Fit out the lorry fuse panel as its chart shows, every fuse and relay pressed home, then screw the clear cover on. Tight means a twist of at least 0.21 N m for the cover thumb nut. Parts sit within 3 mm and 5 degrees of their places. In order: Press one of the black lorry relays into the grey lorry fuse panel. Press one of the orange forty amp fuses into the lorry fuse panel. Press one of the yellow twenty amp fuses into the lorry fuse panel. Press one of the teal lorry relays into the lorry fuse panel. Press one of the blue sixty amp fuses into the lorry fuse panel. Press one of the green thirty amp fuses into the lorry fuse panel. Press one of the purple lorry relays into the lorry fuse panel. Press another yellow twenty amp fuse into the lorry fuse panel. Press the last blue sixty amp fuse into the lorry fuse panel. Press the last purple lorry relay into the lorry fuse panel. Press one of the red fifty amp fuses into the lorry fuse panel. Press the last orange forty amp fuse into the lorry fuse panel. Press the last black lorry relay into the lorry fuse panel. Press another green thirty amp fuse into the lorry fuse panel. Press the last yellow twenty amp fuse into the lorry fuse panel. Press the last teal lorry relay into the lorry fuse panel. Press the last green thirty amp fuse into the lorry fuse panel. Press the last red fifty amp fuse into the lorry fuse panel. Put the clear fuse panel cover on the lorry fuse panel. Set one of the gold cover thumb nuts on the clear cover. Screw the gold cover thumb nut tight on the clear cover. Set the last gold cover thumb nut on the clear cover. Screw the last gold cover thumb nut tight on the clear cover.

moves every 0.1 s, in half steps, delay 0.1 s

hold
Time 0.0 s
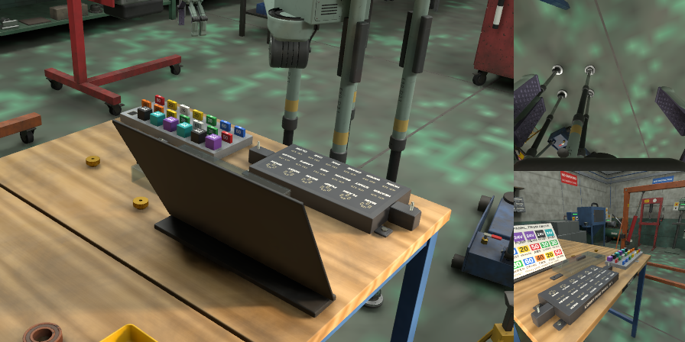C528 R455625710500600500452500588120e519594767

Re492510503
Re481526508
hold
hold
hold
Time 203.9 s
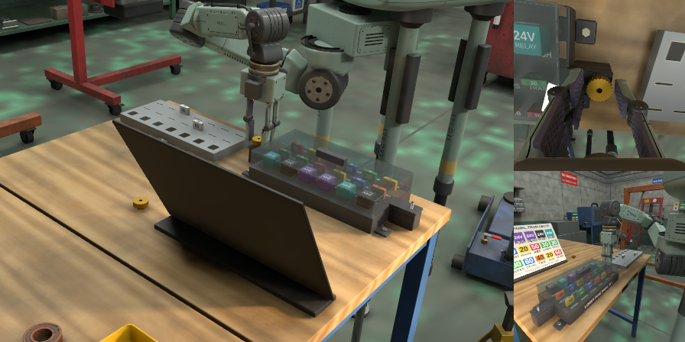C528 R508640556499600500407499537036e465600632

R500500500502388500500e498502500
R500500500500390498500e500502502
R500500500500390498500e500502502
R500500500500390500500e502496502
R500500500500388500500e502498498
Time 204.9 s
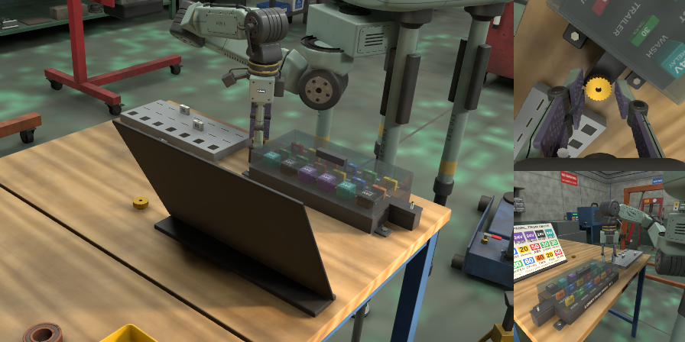C528 R508640556500600500514501401036e464600632

R500500500502390500500e498500500
R500500500502388500500e500498500
R500500500500390498500e500502500
R500500500500388498500e498508496
R500500500500390500500e498506496
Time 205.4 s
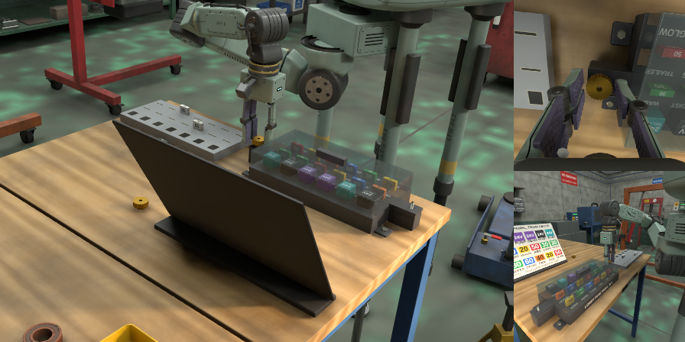C528 R508640556500600501593500462036e464601632

R500500500500390500500e489528485
R500500502502414500500
R500502500502456500500
R500500500500490500500
hold
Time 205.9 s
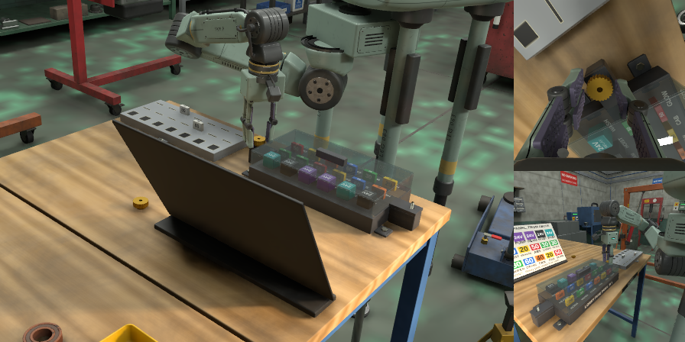C528 R508640556499600501595500532036e462607628

R500500500500502500464
hold
R500500500500500500500
hold
hold
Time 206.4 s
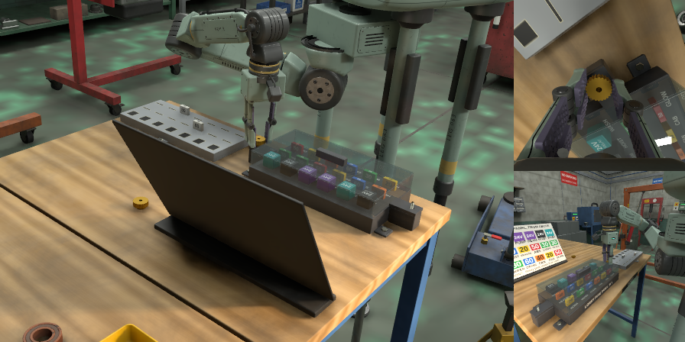C528 R508640556500600501595500531028e462607628

hold
hold
hold
R498500500500524502500e509474513
R498500500500570502500
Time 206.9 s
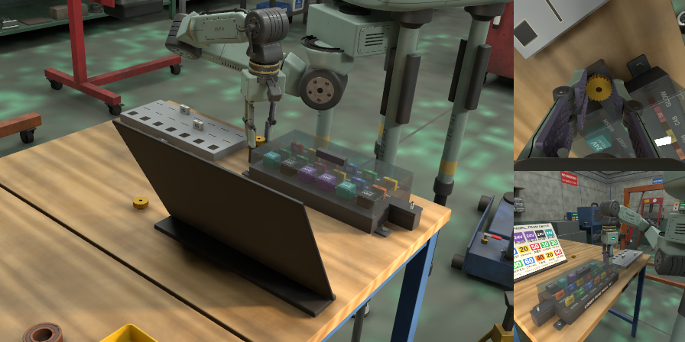C528 R508640556500600501595500531028e462607628

R498500500500602502500e530432537
R498500500500610502500
R498500500500612502500
R498500500500614502500e515472515
R500500500500612502500e507490505
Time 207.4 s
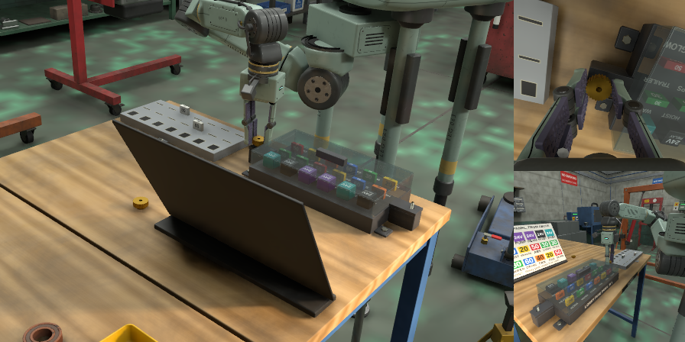C528 R508640556500600501581500441028e469592636

R500500500500612502500e502494502
R500500500500612502500e502496502
R500500500500612502500e498504496
R500500500500610502500e498502498
R500500500500612502500e504490502
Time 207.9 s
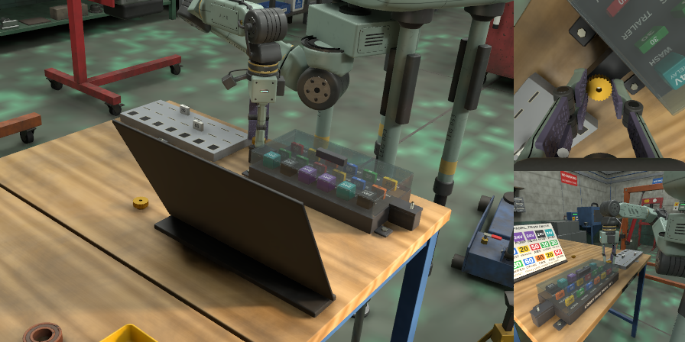C528 R508640556500600500489500401028e469592637

R500500500500610502500e502494502
R500500500500612500500e498502500
R500500500498612500500e498504500
R500500500498612502500e502498502
R500500498498610502500e500502500
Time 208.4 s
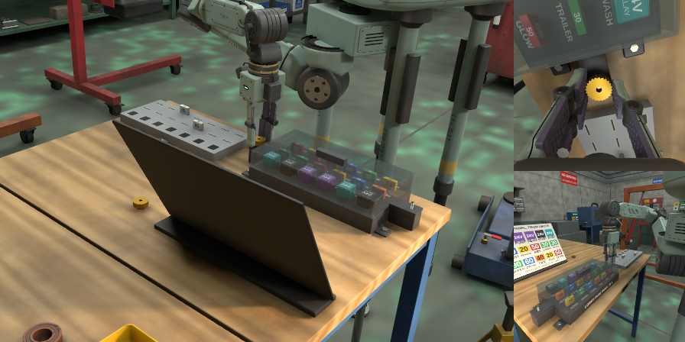C528 R508640556500600501408500460028e469591637

R500500498498610502500e502498500
R500500498498610502500e500498500
R500500498498612502500e498502498
R500500498498610502500e500500498
R500500498500610504500e504490498
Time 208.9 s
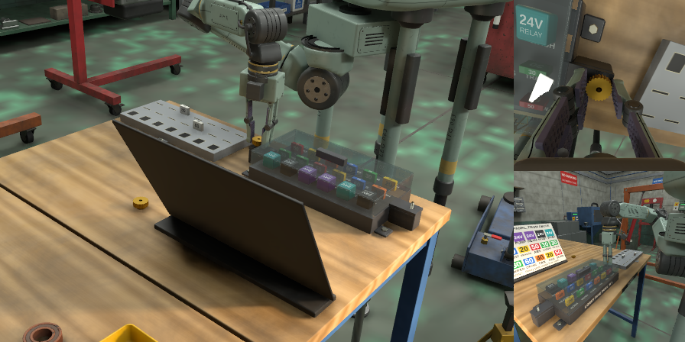C528 R508640556500600500419500558028e469592637

R500500498500612504500e500496496
R500500498500612502500e500498496
R500500498500610502500e502494498
R500500498500612502500e502494498
R498500498500610502500e513478507
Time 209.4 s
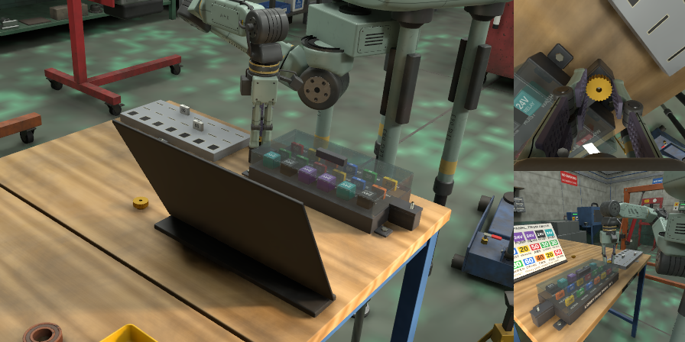C528 R508640556499600501509499600028e469591637

R498500498500612502500e515474509
R498500498500588502500e511482505
R498500498500544502500
hold
hold
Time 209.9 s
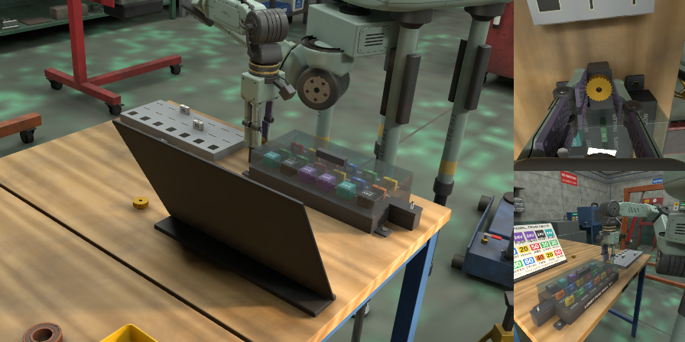C528 R508640556500600501572499569028e472587638

R498500500498500502510
R498500500498500502508
R498500498500498500500
hold
R500500500500492500500
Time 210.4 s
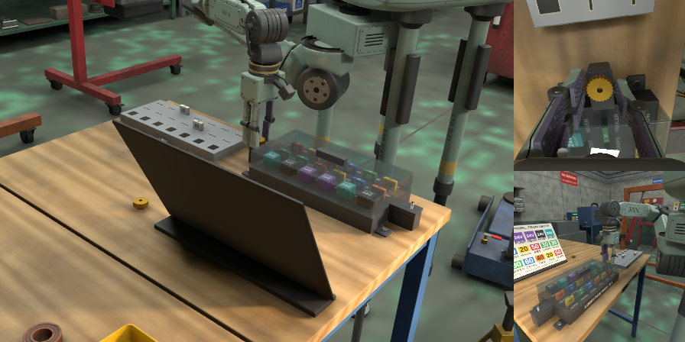C528 R508640556500600501572500570036e472587638

R502500502500454500500
R502500500500412500500
R500500498500394500500
R500500500502390500500e474548474
R500500500502388500500e487524485
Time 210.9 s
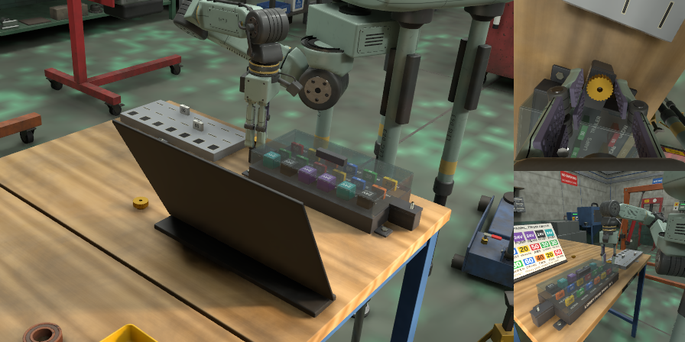C528 R508640556499600500515500599036e465599632

R500500500500388500500e498504500
R500500500500390500500e502498502
R500500500502392500500e502494500
R500500500502390500500e500498500
R500500500500388500500e498506498
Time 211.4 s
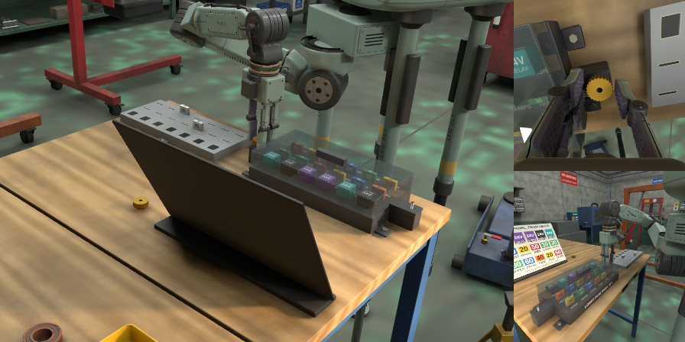C528 R508640556499600501423499563036e465600632

R500500500500390500500e500500502
R500500500500388500500e502496502
R500500500502388500500e502494502
R500500500502388500500e500500500
R500500500500390498500e498508498
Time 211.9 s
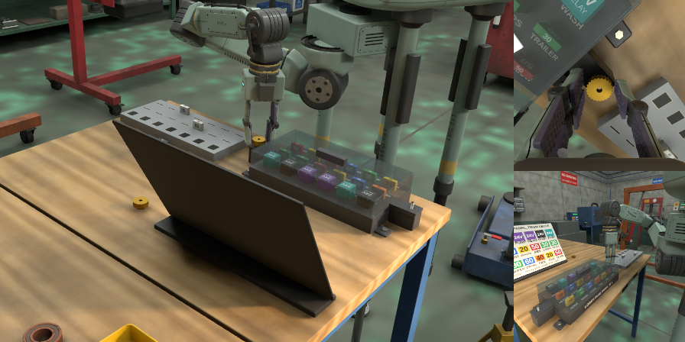C528 R508640556499600500406499465036e465600632

R500500500500388498500e500502502
R500500500500388500500e502496500
R500500500502388500500e500496500
R500500500502388500500e500498498
R500500500500388500500e498506496
